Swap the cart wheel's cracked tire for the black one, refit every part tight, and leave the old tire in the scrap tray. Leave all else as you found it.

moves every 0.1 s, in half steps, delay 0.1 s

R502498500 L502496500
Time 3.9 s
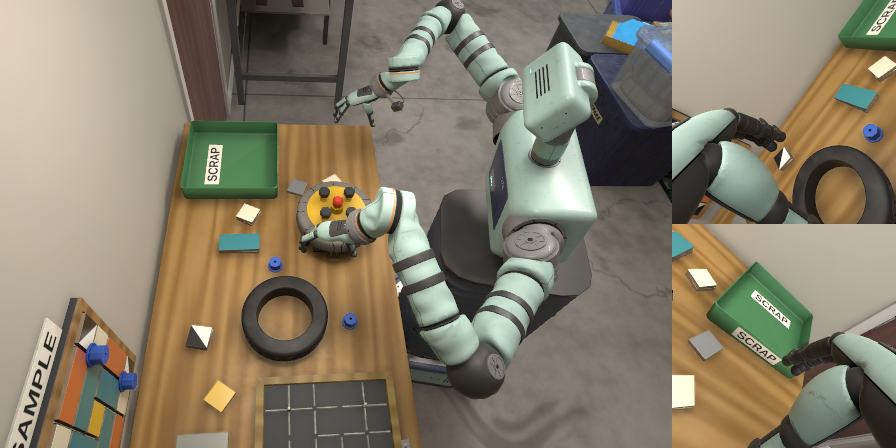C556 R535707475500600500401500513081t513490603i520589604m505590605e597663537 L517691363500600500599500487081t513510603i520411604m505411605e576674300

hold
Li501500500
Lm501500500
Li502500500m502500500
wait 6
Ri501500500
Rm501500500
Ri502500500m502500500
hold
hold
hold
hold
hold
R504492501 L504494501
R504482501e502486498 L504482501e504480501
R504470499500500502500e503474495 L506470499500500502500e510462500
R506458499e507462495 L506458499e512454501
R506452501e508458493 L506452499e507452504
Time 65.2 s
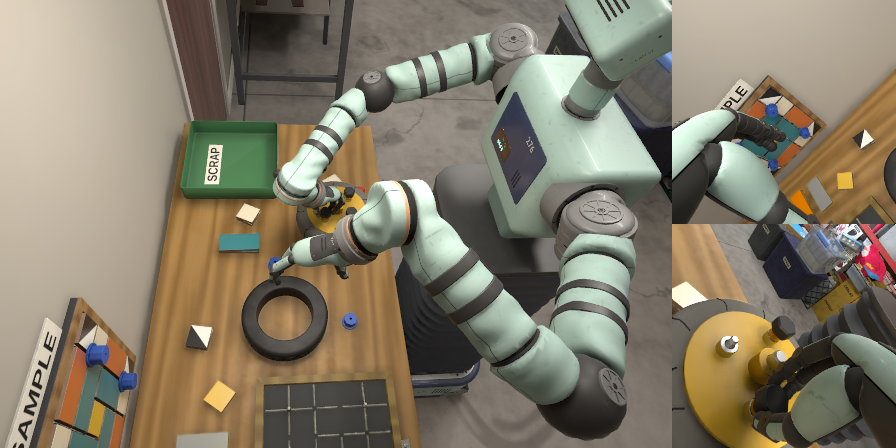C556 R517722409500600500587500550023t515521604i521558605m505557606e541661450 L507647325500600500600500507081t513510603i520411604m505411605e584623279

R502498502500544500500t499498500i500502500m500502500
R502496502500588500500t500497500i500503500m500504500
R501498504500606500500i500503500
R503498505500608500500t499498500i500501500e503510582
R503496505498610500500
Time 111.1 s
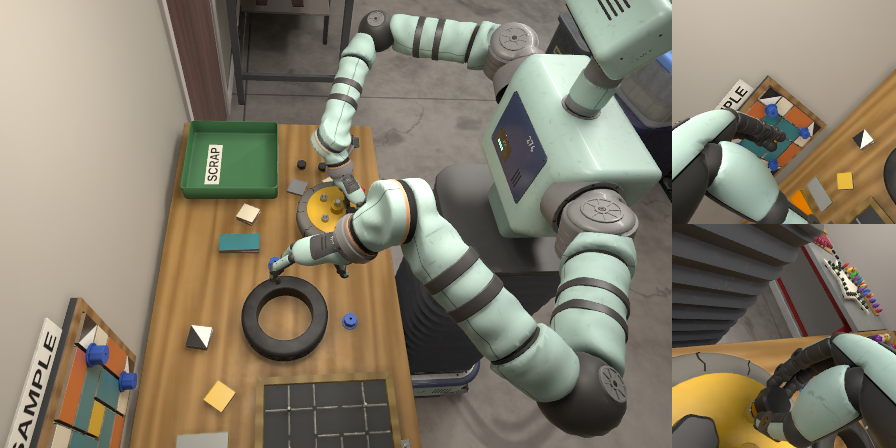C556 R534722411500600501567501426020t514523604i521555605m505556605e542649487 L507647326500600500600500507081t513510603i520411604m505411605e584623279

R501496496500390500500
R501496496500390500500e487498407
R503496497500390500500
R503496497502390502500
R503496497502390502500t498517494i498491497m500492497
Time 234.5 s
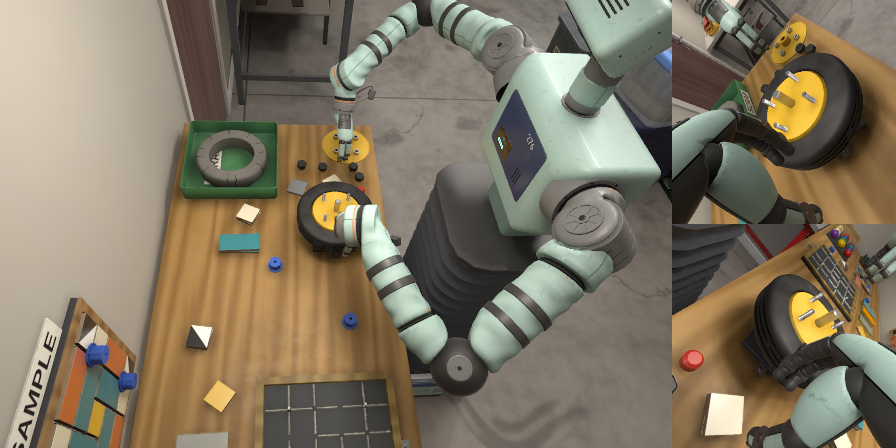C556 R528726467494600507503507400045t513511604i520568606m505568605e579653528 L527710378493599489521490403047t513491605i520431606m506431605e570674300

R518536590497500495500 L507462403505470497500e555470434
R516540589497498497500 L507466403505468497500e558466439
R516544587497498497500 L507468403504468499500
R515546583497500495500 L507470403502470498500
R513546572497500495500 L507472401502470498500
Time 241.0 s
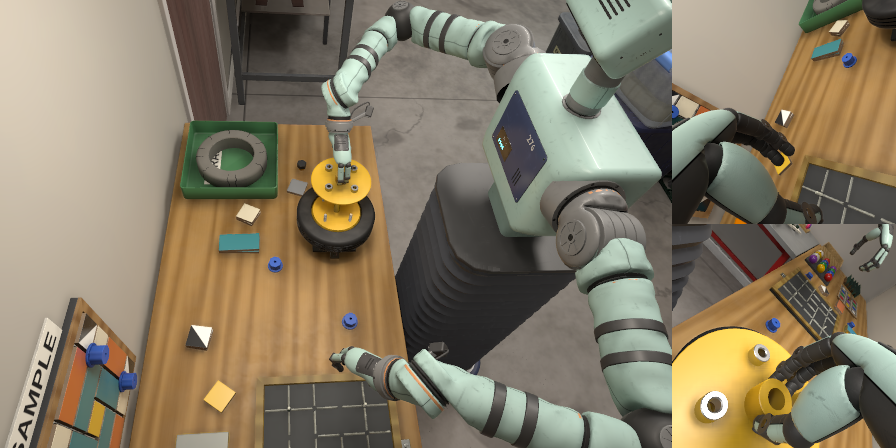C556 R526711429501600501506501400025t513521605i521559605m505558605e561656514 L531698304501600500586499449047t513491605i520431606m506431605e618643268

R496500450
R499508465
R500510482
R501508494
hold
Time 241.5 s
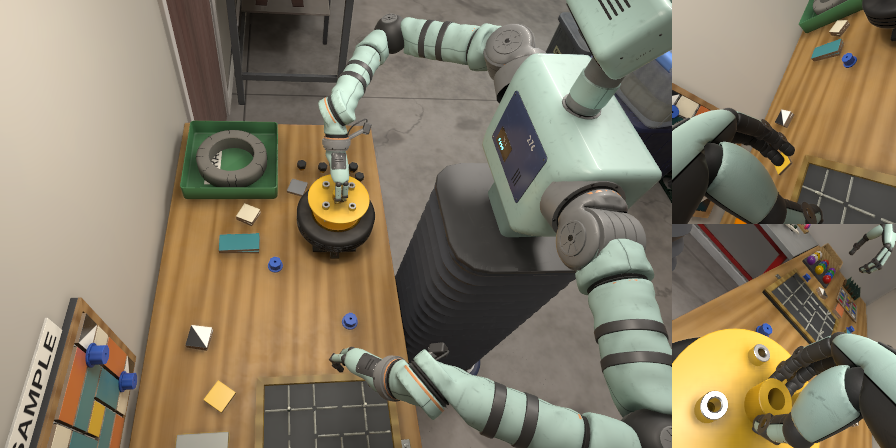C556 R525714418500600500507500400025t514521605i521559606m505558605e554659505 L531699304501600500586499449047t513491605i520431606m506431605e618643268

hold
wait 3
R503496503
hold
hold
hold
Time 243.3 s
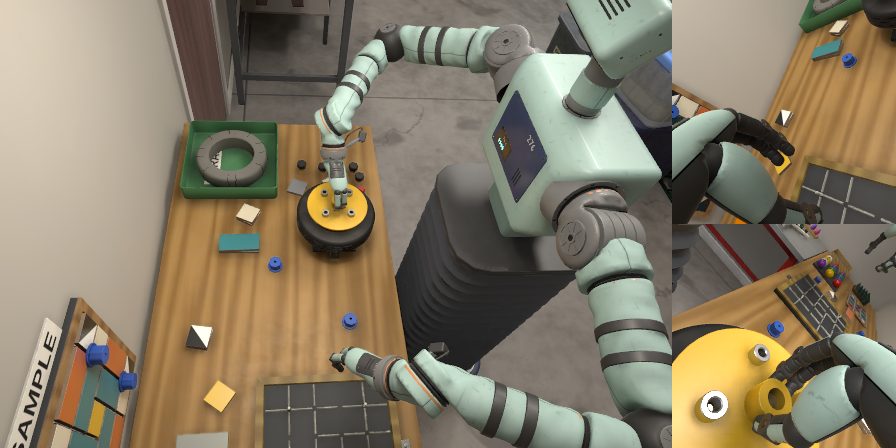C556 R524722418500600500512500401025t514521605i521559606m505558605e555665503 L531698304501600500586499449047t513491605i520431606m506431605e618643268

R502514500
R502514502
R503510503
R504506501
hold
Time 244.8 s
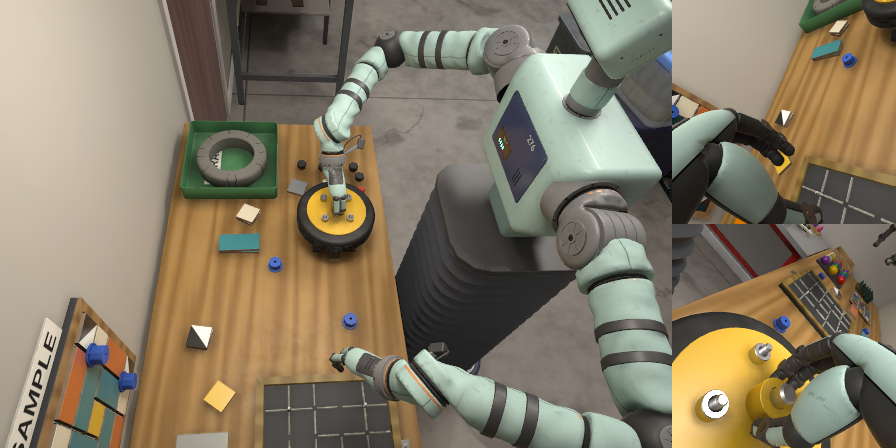C556 R524727418500600500512500401031t513517605i521562606m505560605e556668502 L531699304501600500586499449047t513491605i520431606m506431605e618643268

R503460503i499504500m500505500
R502454502t500501500i499499500m500499500
R504458509500508500500i499497500
R508468522500518500500m500498500
R514484548500532500500
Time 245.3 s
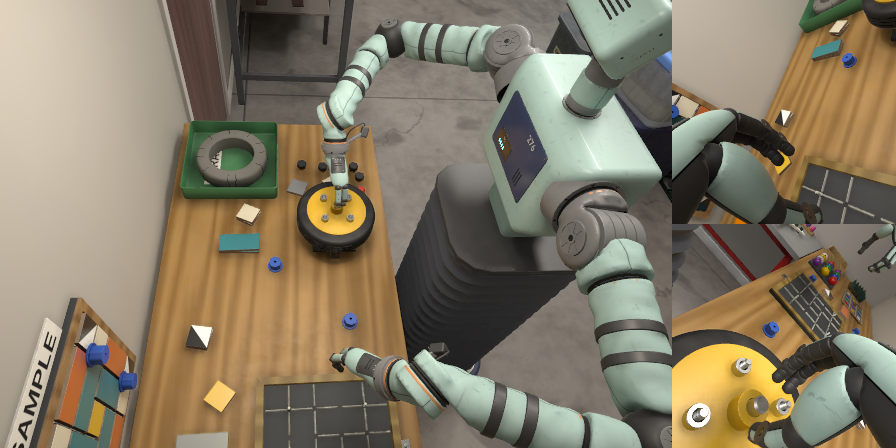C556 R525717419500600500508500400037t513514605i520564606m505564605e555662504 L531699304501600500586499449047t513491605i520431606m506431605e618643268

R519496572500544500500
R523504583500550500500
R526514587500554500500
R526522587500556500500
R523526585500554500500
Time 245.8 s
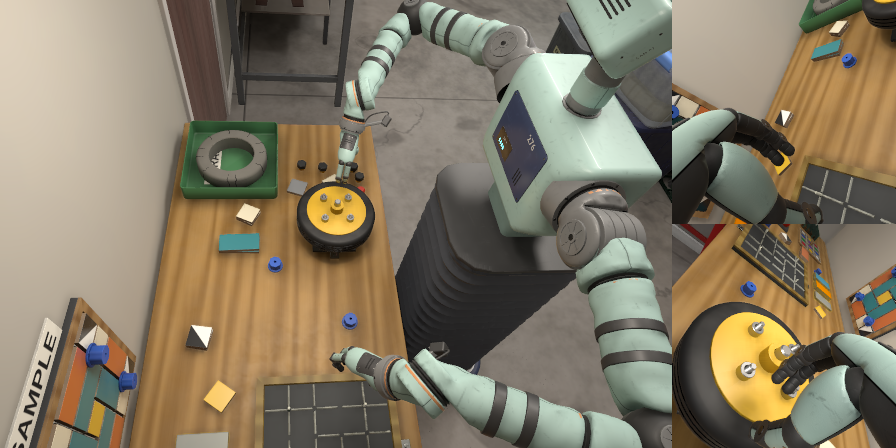C556 R530718440500600500463500407036t513515605i520564606m505564605e570656522 L531698304500600500586499449047t513491605i520431606m506431605e618643268

R523530583500554500500
R524534581500556500500
R522538578500556500500
R520542578502554500500
R521548574502554500500
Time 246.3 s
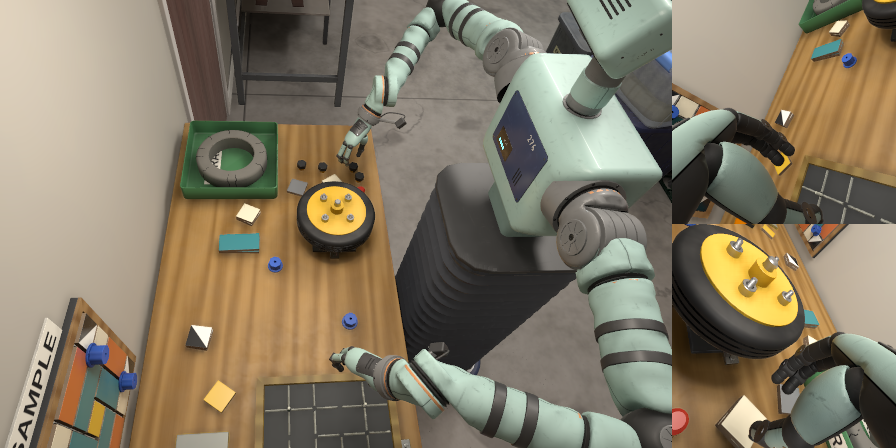C556 R536728462500600499421500439036t513515605i520564606m505564605e590655533 L531698304500600500586499449047t513491605i520431606m506431605e618643268

R520554568502556500500
R515558554502552500500
R512560541502546502500
R507548524502534502500
R502530509500522500500
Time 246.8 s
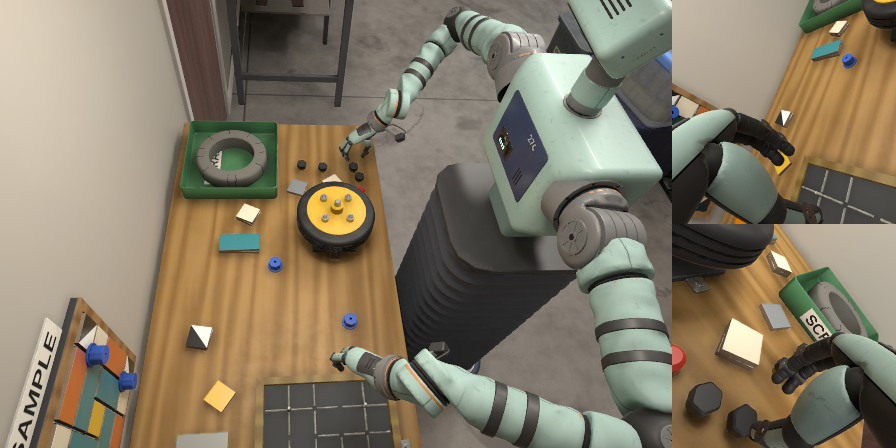C556 R540744477500600500402500481036t513515605i520564606m505564605e605666534 L531698304500600500586499449047t513491605i520431606m506431605e618643268

R502514502500512500500
hold
hold
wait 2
R498498498
hold
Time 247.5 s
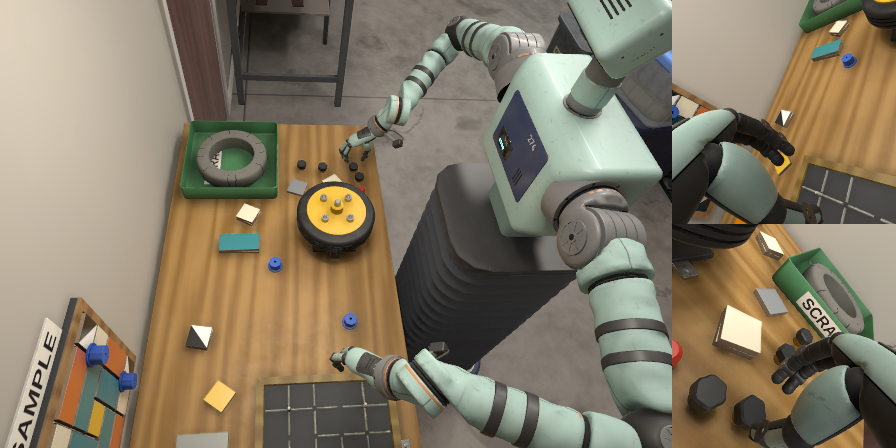C556 R540747478500600500401500489036t513515605i520564606m505564605e608672532 L531698304500600500586499449047t513491605i520431606m506431605e618643268

hold
hold
R502506502
R503516503
R504522501
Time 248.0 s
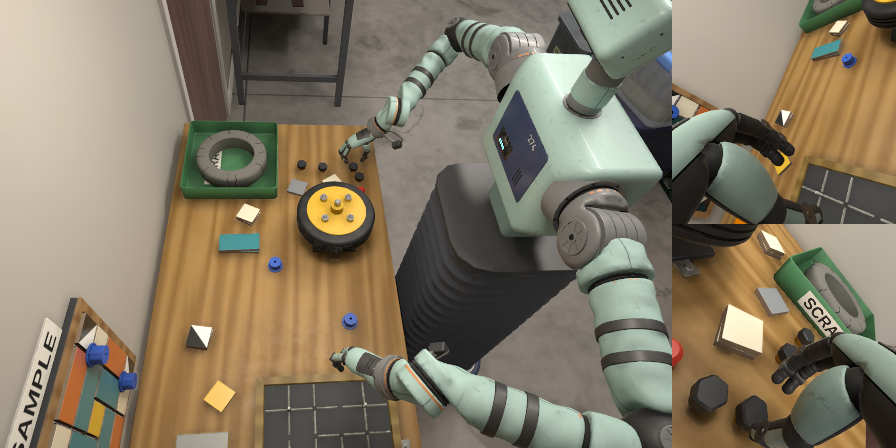C556 R540749478500600500401500489036t513515605i520564606m505564605e608673532 L531698304500600500586499449047t513491605i520431606m506431605e618643268

R502526500
R502524502
R502518502t500503500i500497500m500497500
R502508500500498500500t500505500i500494500m500495500
R502500500t500505500
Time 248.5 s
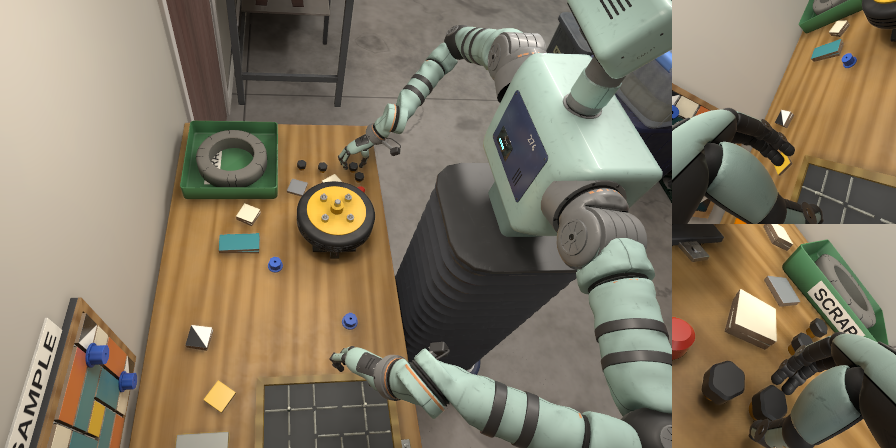C556 R540755478500600500401500488033t513516605i520562606m505562605e609677530 L531698304500600500586499449047t513491605i520431606m506431605e618643268

Rt499505500i500494500m500495500
Rt499505500i500495500m500495500
Rt500501500i500499500m499500500
Rt501507498i500497499m500499499
R502496500t502512496i499495498m500497498
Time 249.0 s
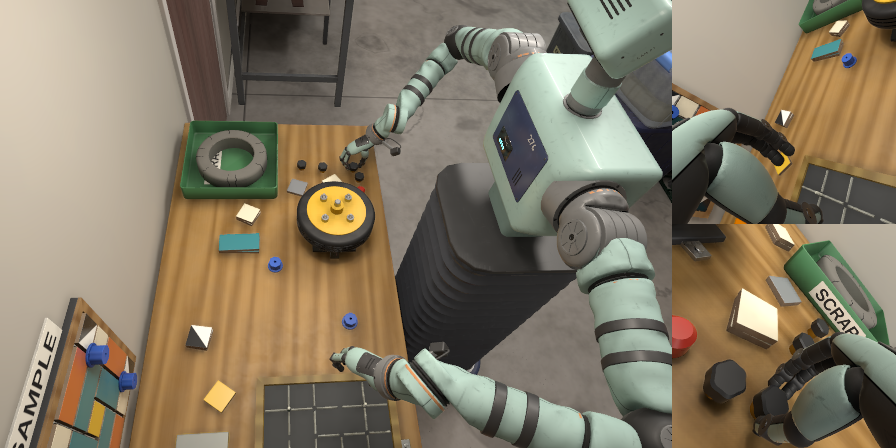C556 R540755478500600500401500488024t512520605i520557606m505557605e609677530 L531698304500600500586499449047t513491605i520431606m506431605e618643268

R502486500t502514496i499493498m500495498
R502472500500498500500t501512497
R502466500500496500500t501512497i499491498m500494498
R500462500500490500500
R496452491500474500500
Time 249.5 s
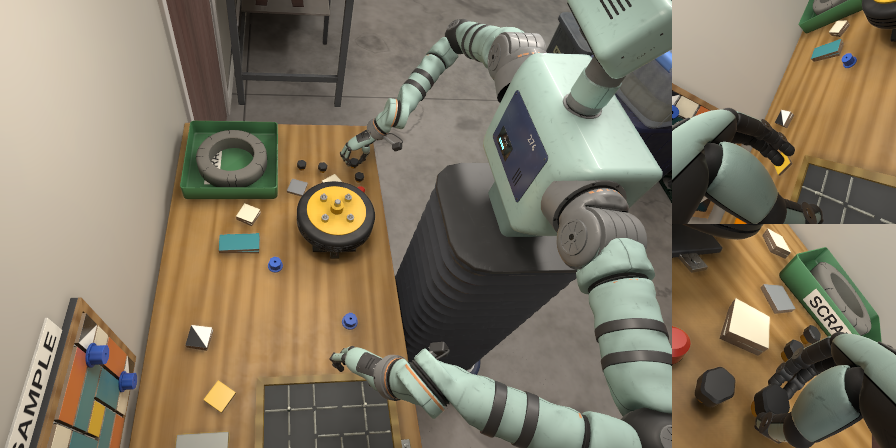C556 R541749478500600500401500485021t513523604i520557606m505557604e608674531 L531698304500600500586499449047t513491605i520431606m506431605e618643268

R491446484500458500500
R487444473500450500500
R483444464500444500500
R481448457500442498500
R480450453498442498500
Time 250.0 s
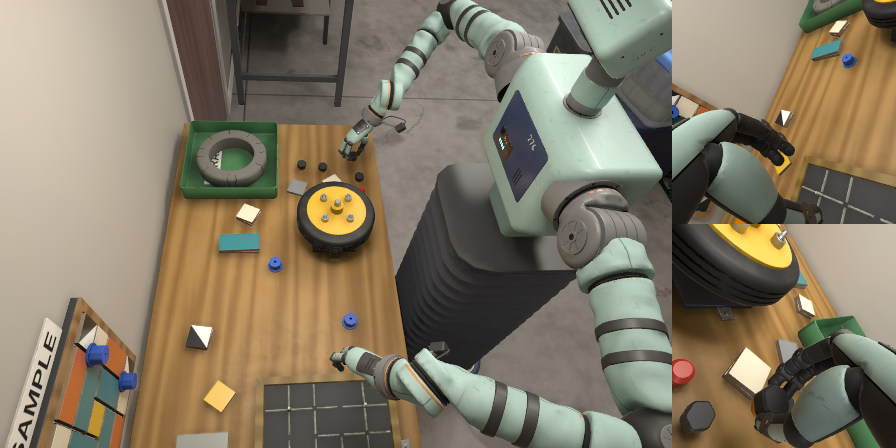C556 R537736471500600501417500445021t513522604i520556606m505556604e598658535 L531698304500600500586499449047t513491605i520431606m506431605e618643268

R476454450498442500500
R474458447498442500500
R475460444498442500500
R475462446500442500500
R475466444500442500500
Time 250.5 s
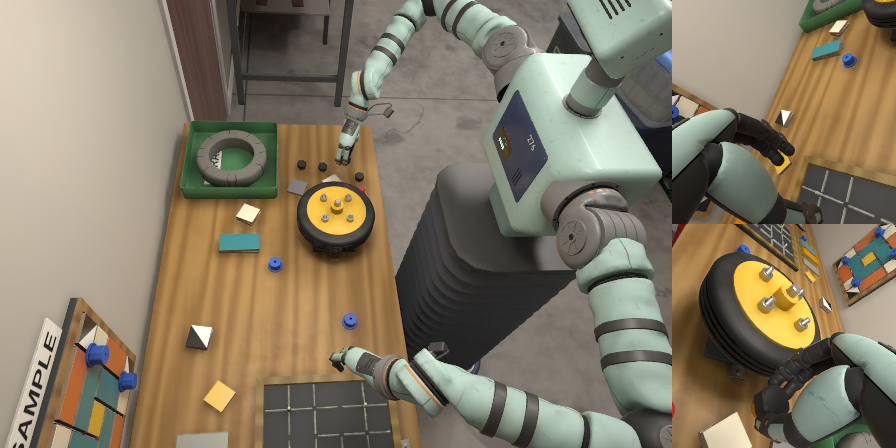C556 R530725456500600500458500409021t513522604i520556606m505556604e580647530 L531698304501600499586499449047t513491605i520431606m506431605e618643268

R476468440498442500500
R476468440498442500500
R476472442500442500500
R474476439500444500500
R474480439500444500500
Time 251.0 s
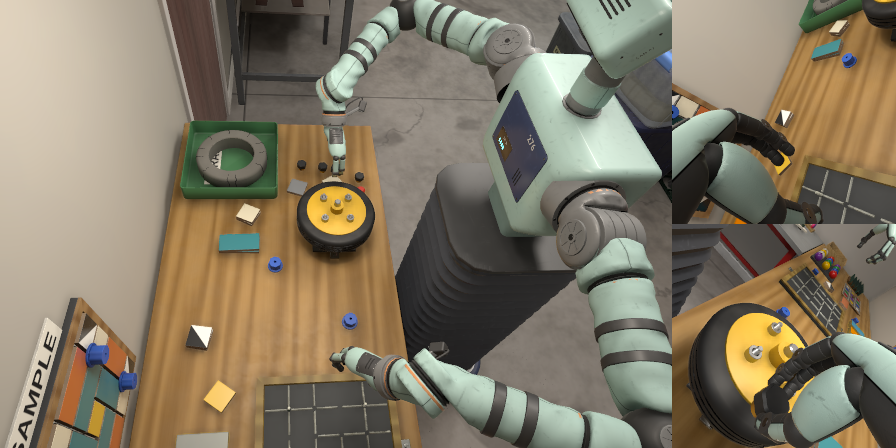C556 R523717440500600500513500401021t513522604i520556606m505556604e563651518 L531698304501600500586499449047t513491605i520431606m506431605e618643268

R474486439500444500500
R475494444500448500500t502513497m500495499
R484504462500460502500
R494512480500474502500
R499508494500486500500
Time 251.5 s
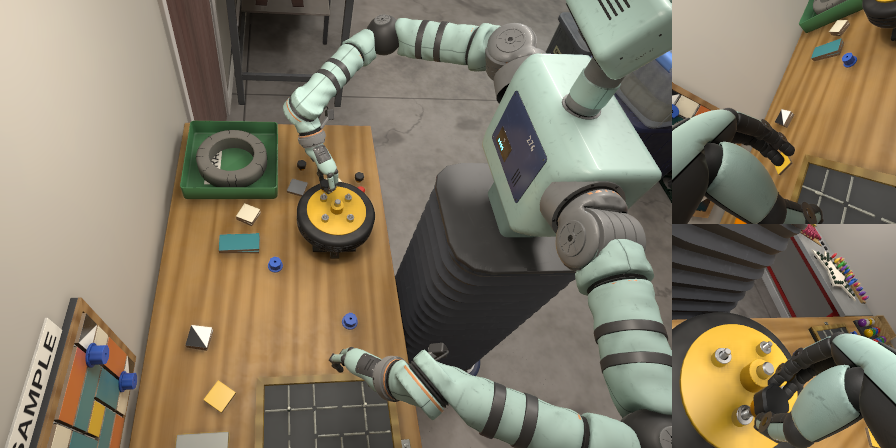C556 R516716426500600500556500417021t513522604i520556606m505556605e548656497 L531699303501600500586499449047t513491605i520431606m506431605e618643268

hold
hold
hold
hold
hold
hold
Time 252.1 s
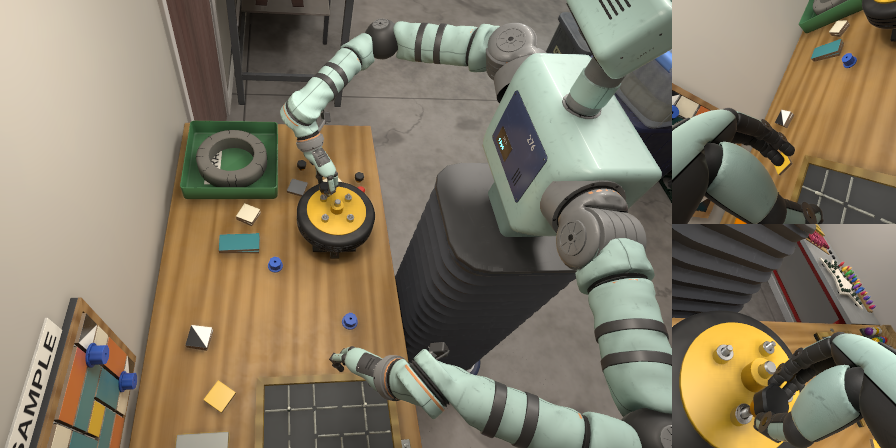C556 R516717425500600500559500419021t513522604i520556606m505556605e547657494 L531698304501600500586499449047t513491605i520431606m506431605e618643268

R503498505
hold
hold
hold
R502504502
R502510500t502514496i498491497
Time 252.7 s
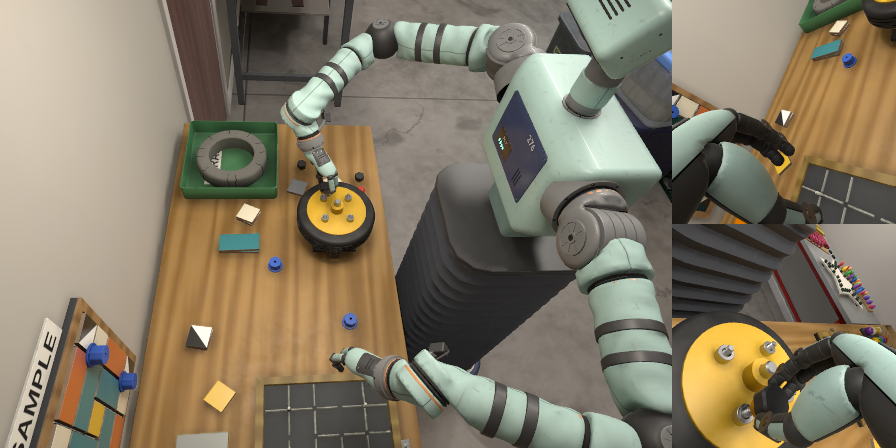C556 R516717425500600500559500419021t513522604i520556606m505556605e547657495 L531698304501600500586499449047t513491605i520431606m506431605e618643268

R504512501e499502496
R503512503
R502510502
R502508502500508502500
R502504502502546502500
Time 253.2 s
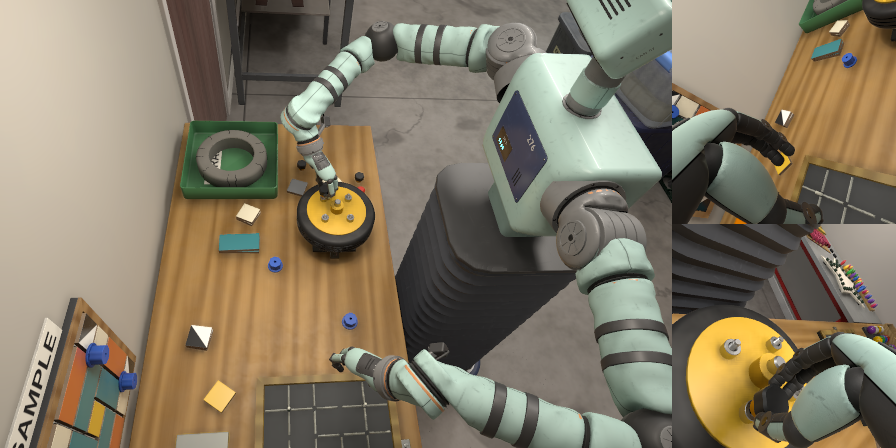C556 R516721425500600500559500419021t514522604i520556605m505556605e547658494 L531698304500600500586499449047t513491605i520431606m506431605e618643268

R502500502502588500500
R501502504500606500500
R501502506500608502500
R503500505500600502500
R505502503498588500500e518504522
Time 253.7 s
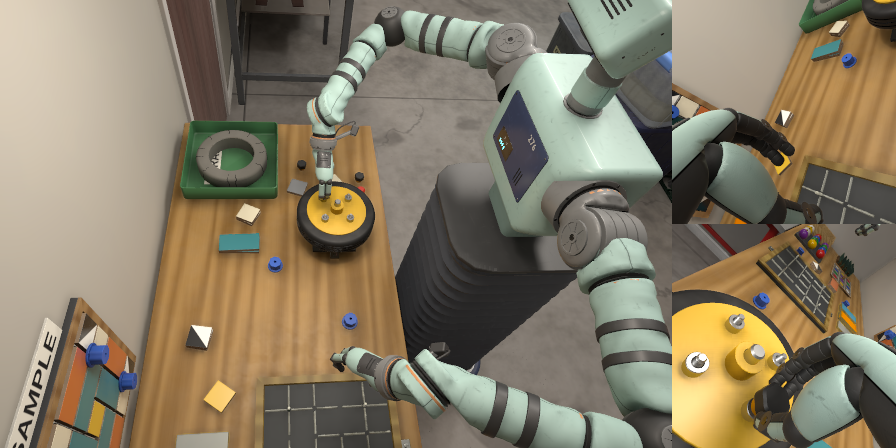C556 R516722426500600502487502401021t514523604i520557605m505556605e554653506 L531698304500600500586499449047t513491605i520431606m506431605e618643268

R506502501498588500500e529560517
R503500503500600502500
R502500502500608502500
R502500502499612504500
R502500502499612504500
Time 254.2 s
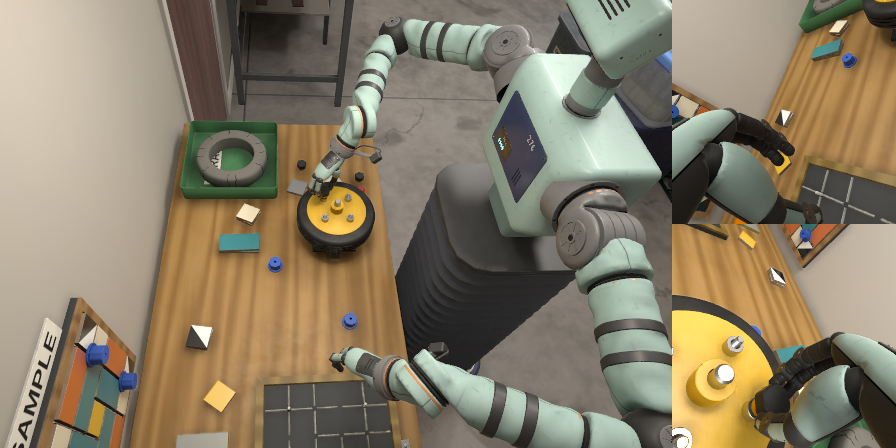C556 R517722426501600501414502450021t513523604i520557605m505557605e558664507 L531698304501600500586499449047t513491605i520431606m506431605e618643268

R502500502500612502500
R502500502502604500500
R502500500502588500500
R502498500502562502500t501508498i500495499m500497499e485514446
R502498502502530502500t500501500i500499500m500499500
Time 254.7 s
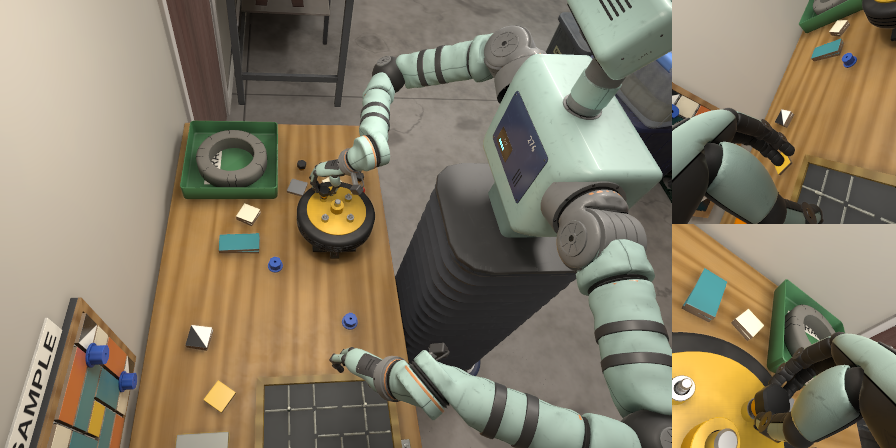C556 R517722425501600500410501544021t514522604i520556605m505556605e555680488 L531699303501600500586499449047t513491605i520431606m506431605e618643268

Rt500499500i500501500m500501500
Rt501499500i499502500m500502500
R503498503500480500500t501499500i500503500m500503500
R503500503500438500500t501498500i500503500m500503500
R501498504500404500500
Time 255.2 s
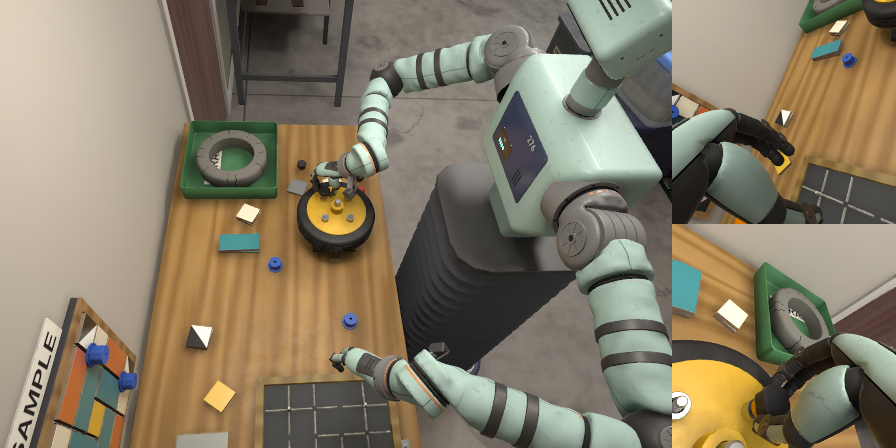C556 R517722425500600500414500550026t514520604i520559605m505559605e554679487 L531699304501600500586499449047t513491605i520431606m506431605e618643268

R501496504498390500500t500498500e514444585
R501496504498388500500t499498500m500501500
R500496502498390500500
R502496500498390500500i500501500
R502496500498392500500
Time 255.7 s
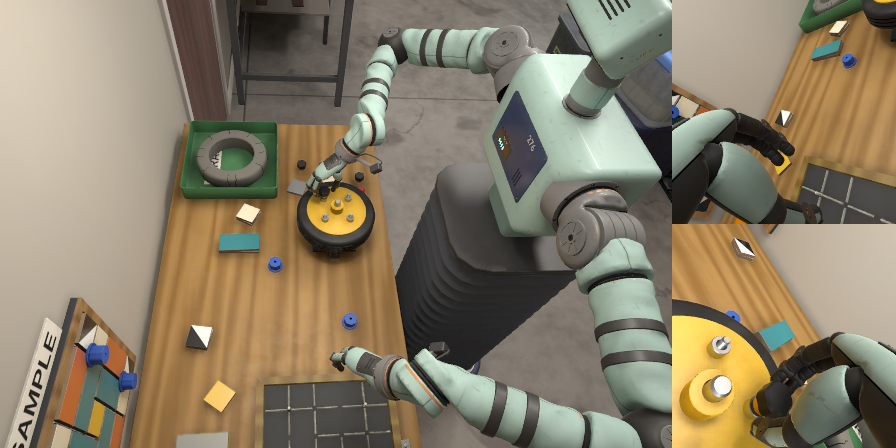C556 R517722426501600501410501455031t513518604i520561605m505561605e558666507 L531698304500600500586499449047t513491605i520431606m506431605e618643268

R500494502498398500500e475420501
R495494503498406500500
R493494503498412500500e480490477
R498494500498406498500
R502494498498396498500
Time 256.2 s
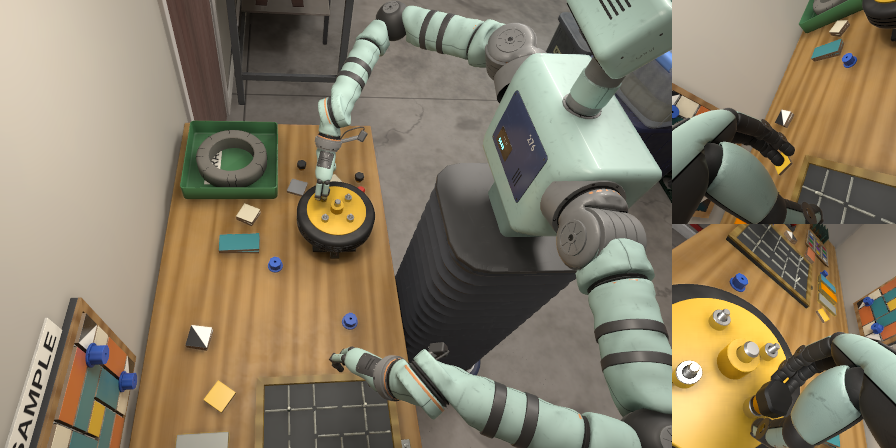C556 R516722426499600502484502401032t513517604i520562605m505561605e554653507 L531699304501600500586499449047t513491605i520431606m506431605e618643268

R504494499496392499500
R502496498498390500500
R502496498500390500500
R502496498502390500500
R504498501502390500500
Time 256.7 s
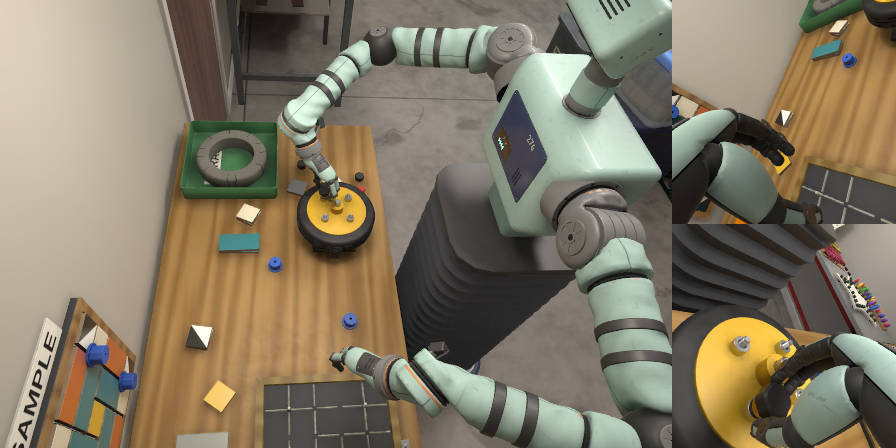C556 R516722425500600499576499435032t513517604i520562605m505561605e545659489 L531698304501600500586499449047t513491605i520431606m506431605e618643268

R504498501502390500500t500502500i500499500m500498500
R503496503502390502500t500505500i500495500m500495500
R501496504502394502500e489486436
R501496504503430503500t500505500i500495500m500495500
R502496502503474503500t499499500i500499500m500495500
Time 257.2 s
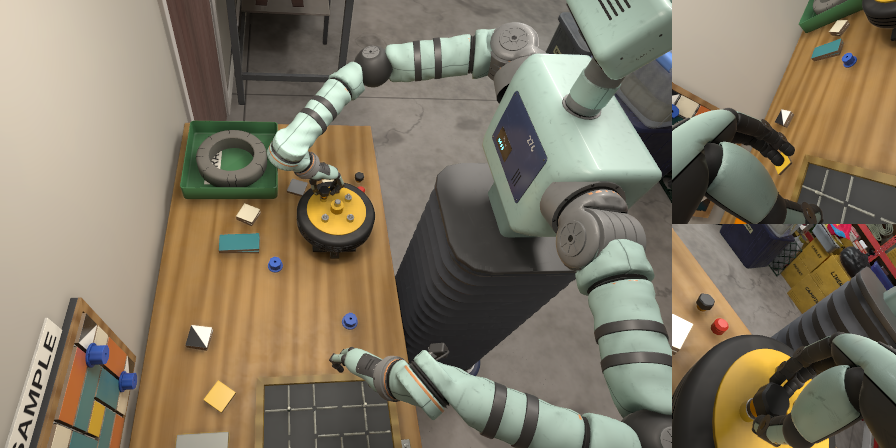C556 R516722425501600498595500532025t513520605i520558605m505558605e540657468 L531699304501600500586499449047t513491605i520431606m506431605e618643268

Rt500502500i500498500m500499500
R501498504t500508498i499496499m500497499
R499498504500536500500t501514496i499493498m500495497
R500498502500582500500t501511497i499495498m500496498
R501498504500604500500i499494499m500495498
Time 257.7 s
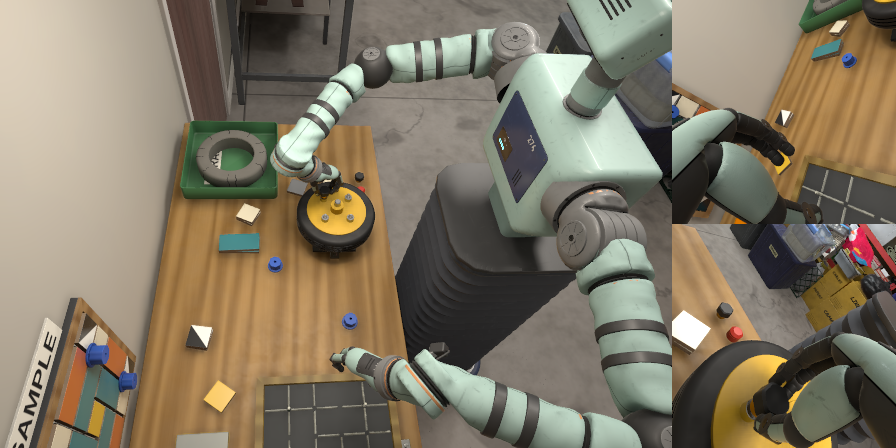C556 R516722425500600500595500532022t512522604i520557605m505556605e540657467 L531698304500600500586499449047t513491605i520431606m506431605e618643268

R501498504500610500500t502512497i499493498m499494498
R503498505500610500500t502513496
R503496505500610500500
R502498502500610500500e536498592
R502498502500610502500t503513497
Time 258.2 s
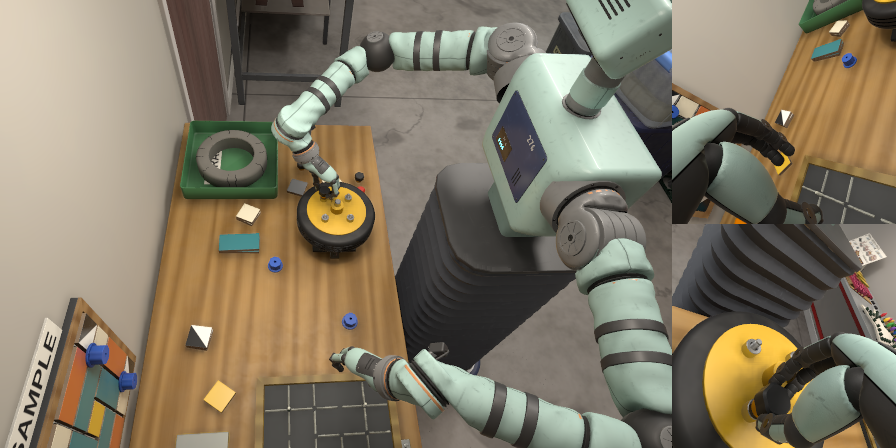C556 R516722425500600501577500436021t512523604i520557605m505556605e545659488 L531698304501600500586499449047t513491605i520431606m506431605e618643268

R503496505500610502500
R503498505498610502500
R503498505498602502500
R503498503498592502500
R506498501498590500500e518510520
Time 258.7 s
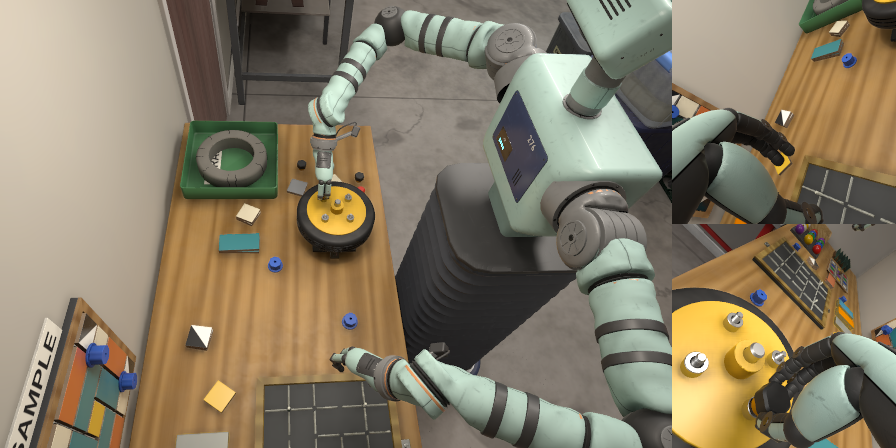C556 R516722426500600502485502401021t513523604i520558605m505556605e554654507 L531698304500600500586499449047t513491605i520431606m506431605e618643268

R506498499498594500500e532566515
R504498501500602502500
R504498501500608502500
R504498501500610502500
R502496500502612502500
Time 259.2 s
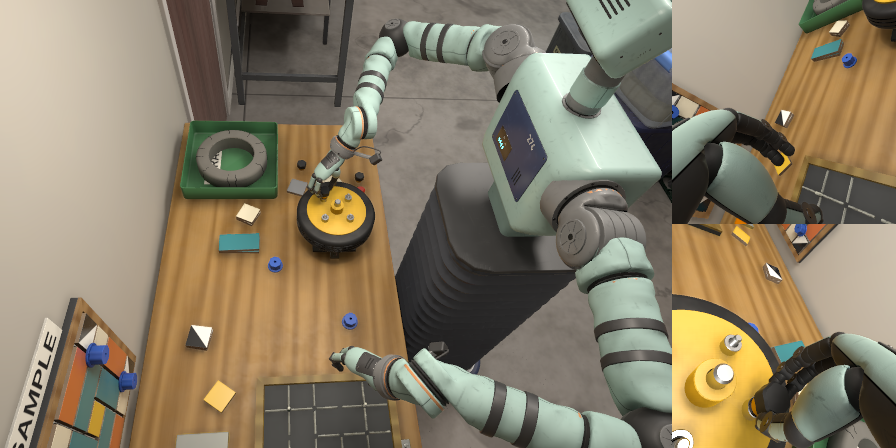C556 R516722426501600500412502453021t513523604i520557605m505556605e559666507 L531698304501600500586499449047t513491605i520431606m506431605e618643268

R502498498502610502500
R502498500502610502500
R502496500502594502500t502509498i499495499m500496499e481534418
R502496498503550503500t500502500i500499500m500499500
R502496500502514500500t500499500i500501500m500501500
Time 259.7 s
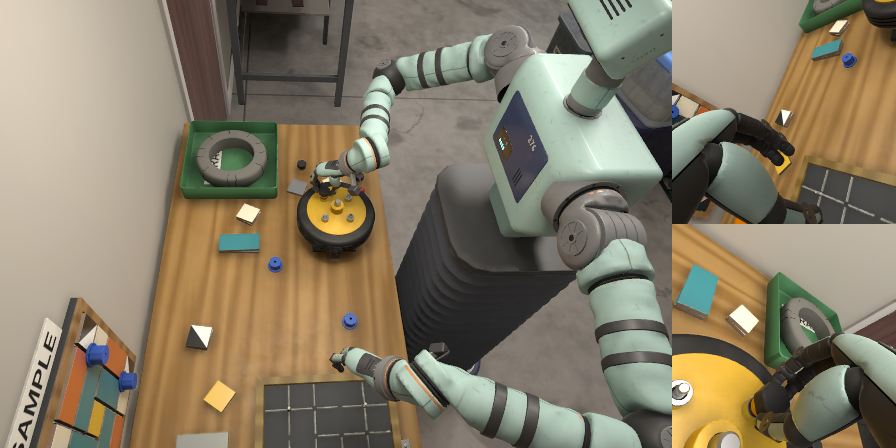C556 R517722426500600499413501550021t513523604i520557605m505556605e555680487 L531699304500600500586499449047t513491605i520431606m506431605e618643268

R502496502t501499500i500502500m500502500
Rt501498500i500502500m500502500
Rt501498500i500503500m500503500
Rt501498500i500502500
Rt500497500m500502500
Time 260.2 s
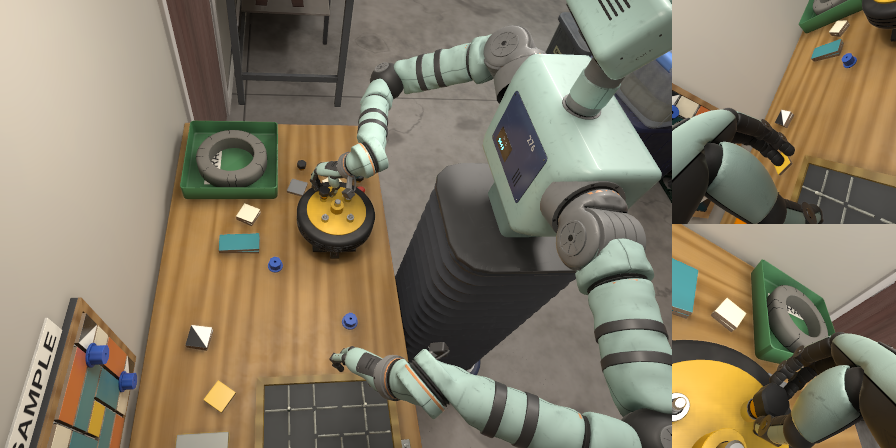C556 R517722426500600500417500555027t512520605i520560605m504559605e554680485 L531698304500600500586499449047t513491605i520431606m506431605e618643268

R502498502500486500500t500498500m500502500
R502498502500444500500m501502500
R503498505500408500500e512460576
R503498505500392500500
R501496504498390500500
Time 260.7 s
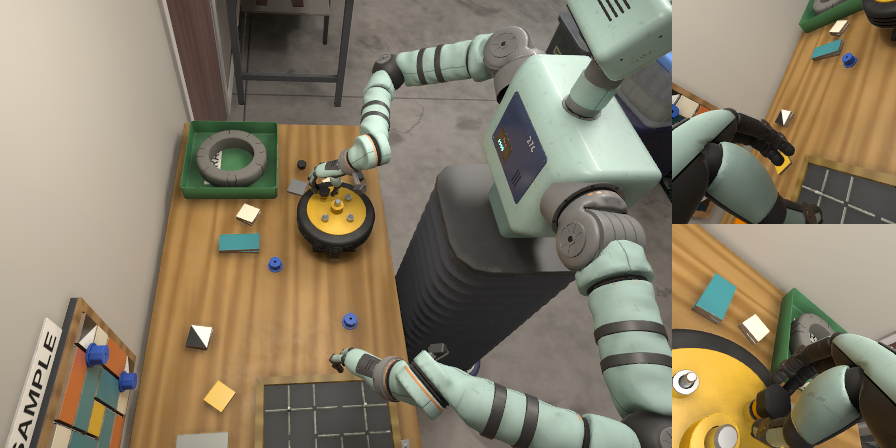C556 R516722425500600501402500520031t513517605i520561605m505562605e556676494 L531699303501600500586499449047t513491605i520431606m506431605e618643268

R502496502498388500500
R502498500498390498500
R502498500498394498500
R500496502498398500500
R497494503498406500500
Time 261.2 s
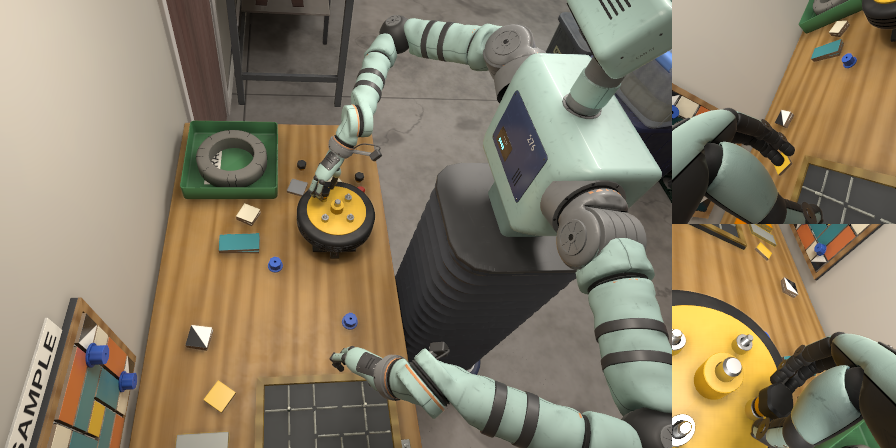C556 R517723426501600502433502425032t513517605i520561605m505562605e558660509 L531698304500600500586499449047t513491605i520431606m506431605e618643268

R497494503498410500500e485494483
R500494500498404498500
R502496500497396497500
R502496498496392499500
R502496498498390500500
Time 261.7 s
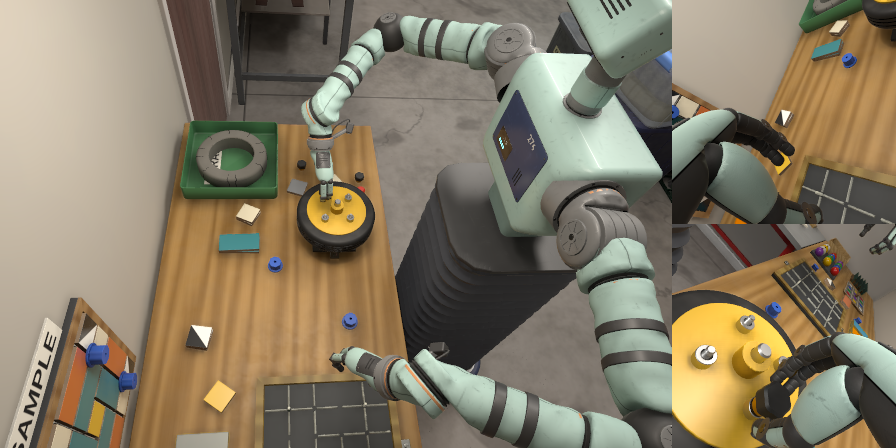C556 R516722426500600501520501402032t513517605i520561605m505562605e553659502 L531698304500600500586499449047t513491605i520431606m506431605e618643268

R502496498500390500500
R502496498502390500500
R502498500502390500500
R504498501502392500500t500501500m500499500
R503496503502392502500t500506500i500496500m500495500
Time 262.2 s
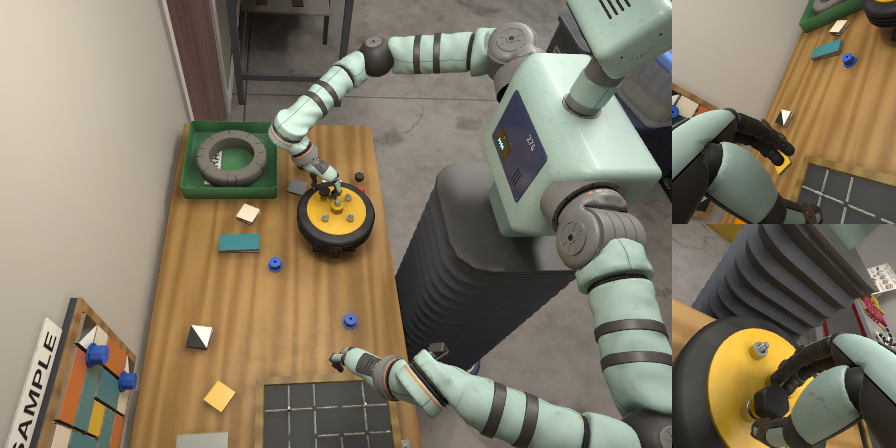C556 R516722425500600499595499469032t513517605i520561605m505562605e543660479 L531699304501600500586499449047t513491605i520431606m506431605e618643268

R501496504503392503500
R501498504503422503500t500505500i500496500m500495500
Rt500500499m500495500
R501498504502494502500t500502500i499499500m500499500
R501498504502498500500t500508498i499497499m500498498
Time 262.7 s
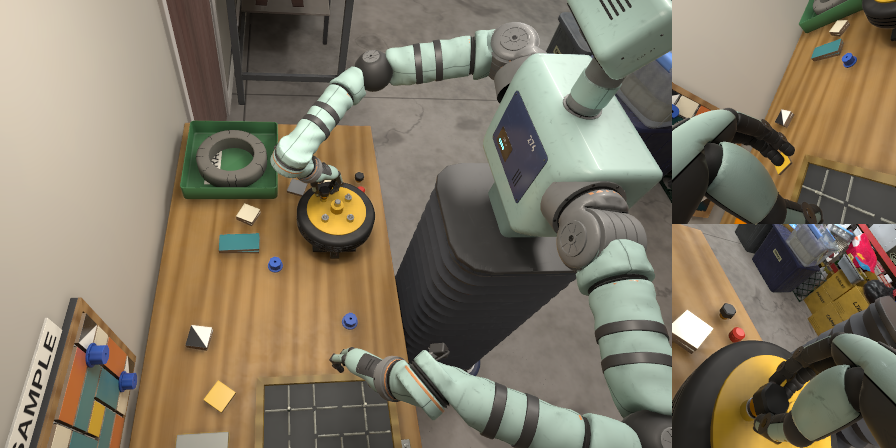C556 R516722425500600499591500542024t513521605i521558605m505556606e541659466 L531699303500600500586499449047t513491605i520431606m506431605e618643268

R501498504500528500500t501511498i499496499m500497498
R502498502500574500500
R502498502500600500500t502511497i499495499m500495499
R501496504500608500500t502512497e512504570
R503496505500608500500t502513496i499494498m500494498
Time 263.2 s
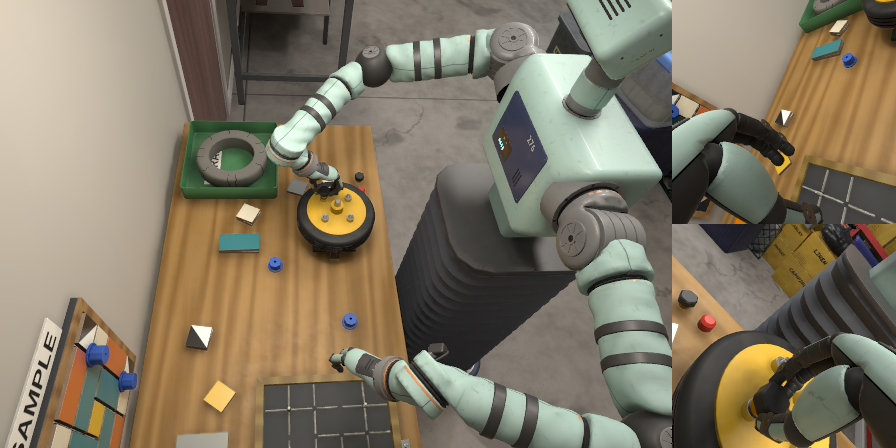C556 R516722425500600500600500498022t512523604i520558605m506556605e541660473 L531699304501600500586499449047t513491605i520431606m506431605e618643268

R503498505500608502500
R503498503500610502500
R503496503500610500500i499494499e540498588
R503498505498608500500
R503498505500608502500
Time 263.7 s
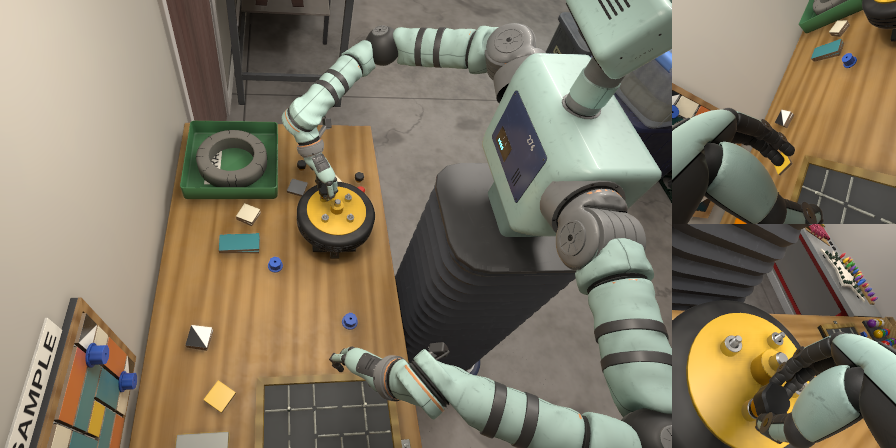C556 R516722425500600501548501412021t512523604i520557605m506556605e549661496 L531698304501600500586499449047t513491605i520431606m506431605e618643268

R503498503500604502500
R503498503498596502500
R506498501498592500500e520506523
R506498501500596500500
R506498501500602502500e519562496
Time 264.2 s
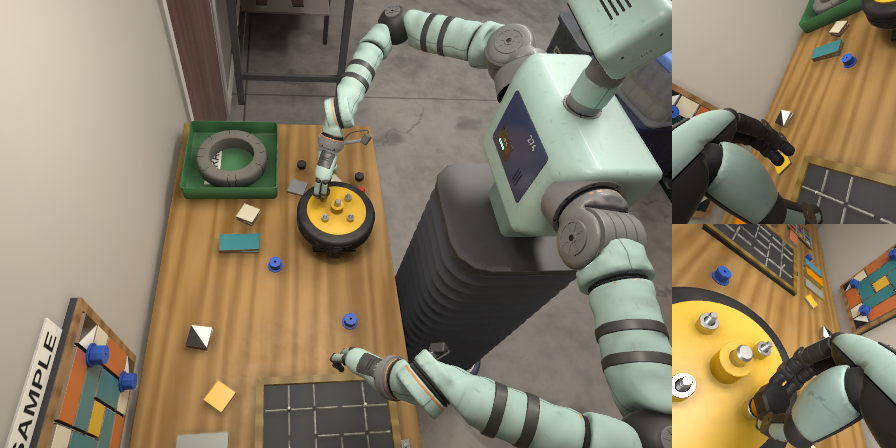C556 R516722426501600501455501411021t512523604i520558605m506556605e557657509 L531698304500600500586499449047t513491605i520431606m506431605e618643268

R504498501499608504500
R502496500502610502500
R502496498502610502500
R502496498502610502500
R502496500502610502500
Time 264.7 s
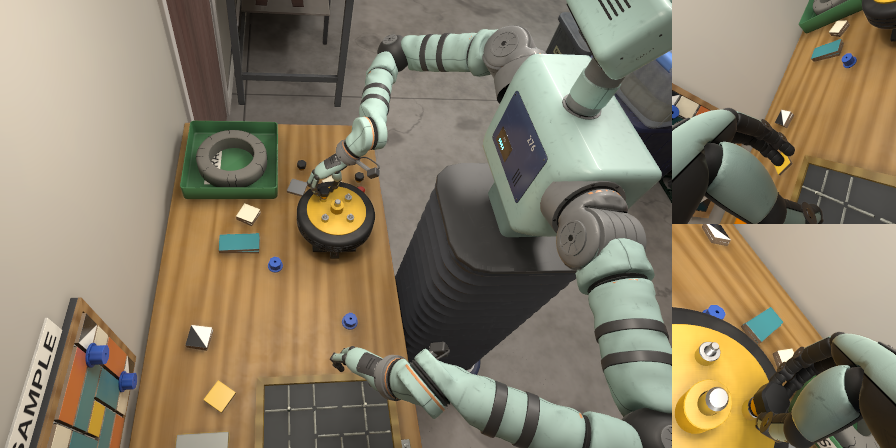C556 R517722426501600500400501492021t512523604i520558605m506556605e558673501 L531698304500600500586499449047t513491605i520431606m506431605e618643268

R502496500503598503500t502509498i500495499m499496499e491548410
R502496498503556503500t500503500i500499500m500499500
Rt500499500i500501500m500501500
R502496502502502500500i500502500m501501500
R502496502502490500500t501498500i500502500m500502500
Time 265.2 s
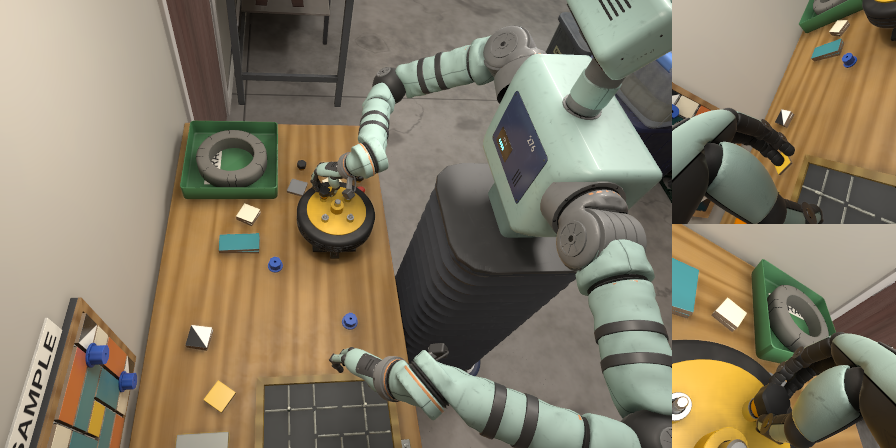C556 R517722425500600499417500556023t511522604i520558605m505557605e556683485 L531699304501600500586499449047t513491605i520431606m506431605e618643268

R502498502500450500500t501498500i500503500m500503500
R502498502500410500500
R502496502500392500500t500498500i500501500m500502500
R501496504498390500500t500498500
R501496504498390500500e512434570
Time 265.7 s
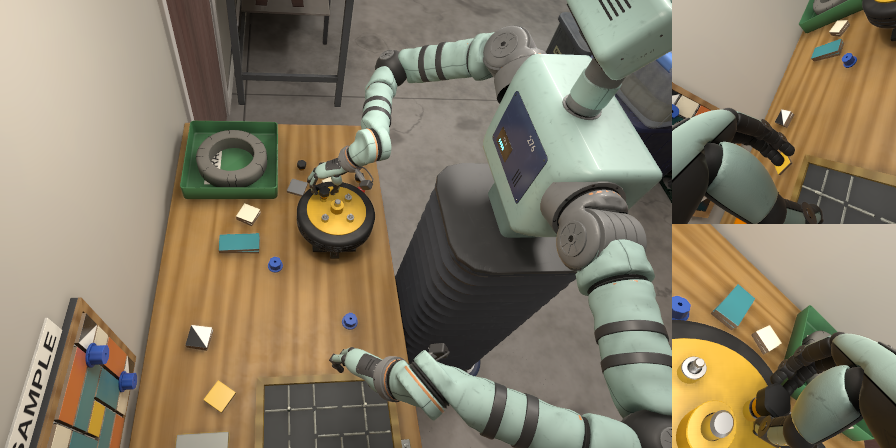C556 R517722425501600501400501502029t512519604i520562605m506561605e558676498 L531699304501600500586499449047t513491605i520431606m506431605e618643268

R502496502498390500500
R502498500498392500500
R500496502498398500500
R498494502498402500500
R496494501498406500500
